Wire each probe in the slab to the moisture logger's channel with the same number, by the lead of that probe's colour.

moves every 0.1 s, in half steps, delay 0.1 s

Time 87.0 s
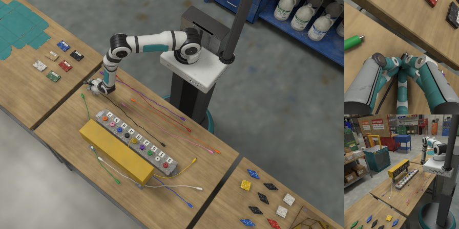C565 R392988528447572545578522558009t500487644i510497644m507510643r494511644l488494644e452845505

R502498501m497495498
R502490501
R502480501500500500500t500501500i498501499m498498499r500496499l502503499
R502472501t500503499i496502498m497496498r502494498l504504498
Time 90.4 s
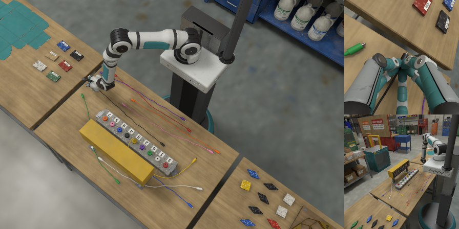C565 R392977528447572545578522558008t500488645i509497644m507509644r494511644l489494645e453834505

R494406506506486506500
R489396507512476507500
R474390513515470511500
R462394517517468515500
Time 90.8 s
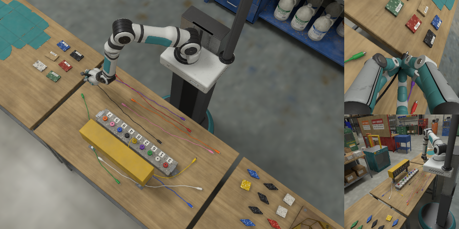C565 R389957529438567541569522569008t500488645i509497644m507509644r494511644l489494645e457820507

R454398519519466516500
R453400521520466517500
R454398524521466519500
R457398526523468520500
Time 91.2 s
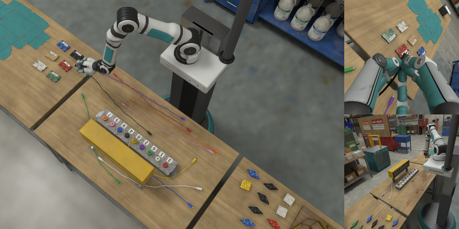C565 R379935533422554532547517587008t500488645i509497644m507509644r494511644l489494645e463807514

R461398531525472517500
R468398539528478516500
R478400550529484514500
R488406560531488511500
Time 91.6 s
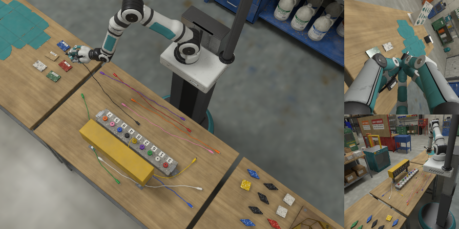C565 R370913540411538525528504596008t500488645i509497644m507509644r494511644l489494645e468798522

R508420574533494503500
R526434587533500499500
R539448592534504494500
R548460596535504492500
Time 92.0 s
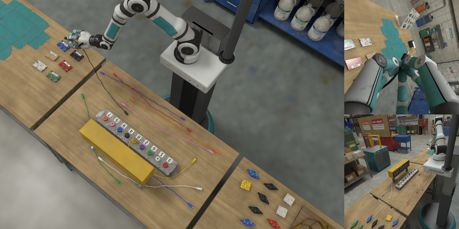C565 R372897556409531529525482595008t500488645i509497644m507509644r494511644l489494645e476789529

R555472595535504488500
R563482595534506485500
R566490592533506483500
R570498590533504480500
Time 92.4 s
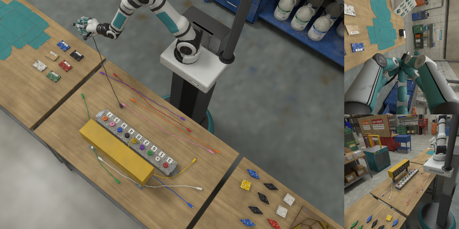C565 R384892577413530540524456586008t500488645i509497644m507509644r494511644l489494645e484784537

R572504586534504478500
R577506582532504477500
R586514571530504473500
R593520555529500471500
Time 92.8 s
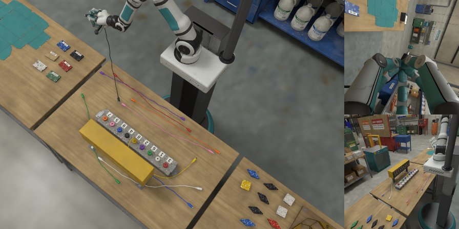C565 R400893595420534549517433573008t500488645i509497644m507509644r494511644l489494645e490781544

R599526528528496468500
R603532502525492466500
R587536466523484465500
R562540434523474465500
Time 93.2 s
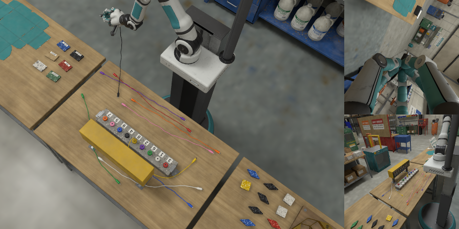C565 R421900600426542553495419558008t500488645i509497644m507509644r494511644l489494645e496779547

R522540411525466466500
R489538401525458469500
R470534397527452474500
R466530396528450477500
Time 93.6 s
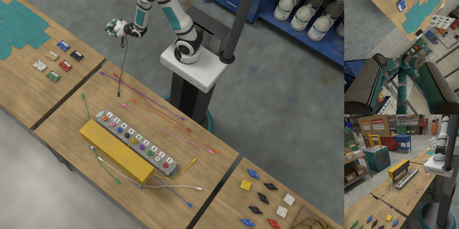C565 R424909581425551542462415537008t500488645i509497644m507509644r494511644l489494645e495778544

R466526396530450480500
R467522395530450485500
R473522392529448487500
R479518390530448488500
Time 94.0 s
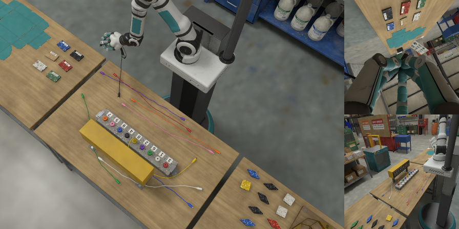C565 R416915558420555525444417500008t500488645i509497644m507509644r494511644l489494645e488781537

R485516391532448489500
R489516389531448490500
R493516389531448495500
R498516390530448497500
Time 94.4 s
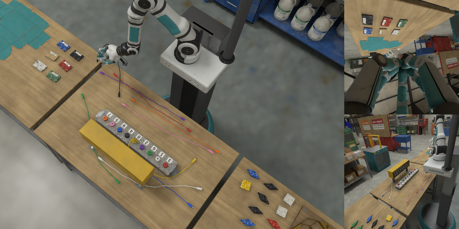C565 R413919534418557507445427460008t500488645i509497644m507509644r494511644l489494644e484782529

R505516389530448497500
R511516390529450498500
R515516391528448500500
R520516391527448502500
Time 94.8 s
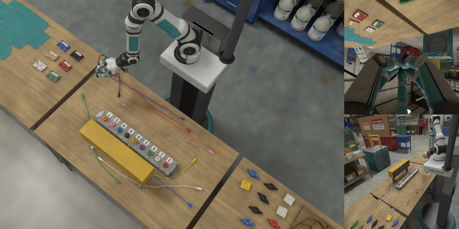C565 R414922510420559490465440428008t500488645i509497644m507509644r494511644l489494644e481785519

R525516394527448502500
R529518394524446503500
R537518397521446503500
R543520400519446504500
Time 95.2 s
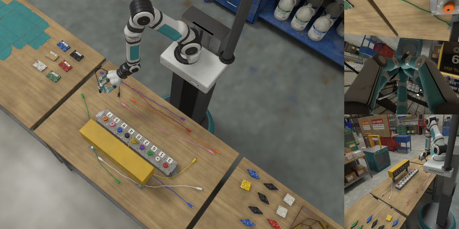C565 R419926486427562471498456410008t500488645i509497644m507509644r494511644l489494644e480787509

R548520403517444503500
R551520405516444505500
R562516411514446504500
R572512417511446504500
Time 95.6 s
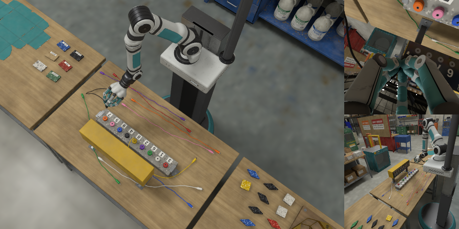C565 R430931465440565453536469412008t500488645i509497644m507509644r494511644l489494645e479789500

R580506426511446504500
R584508431509446505500
R582520435507448504500
R572538440508450502500
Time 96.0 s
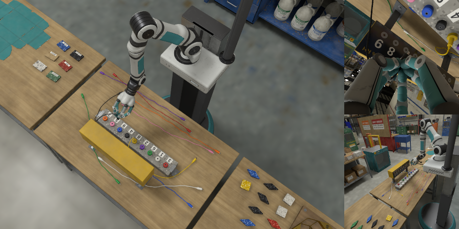C565 R447934448459567438568477430008t500488645i509497644m507509644r494511644l489494645e482790492

R545562459507462500500
R521578480506474497500
R505556496505486496500
R501520503
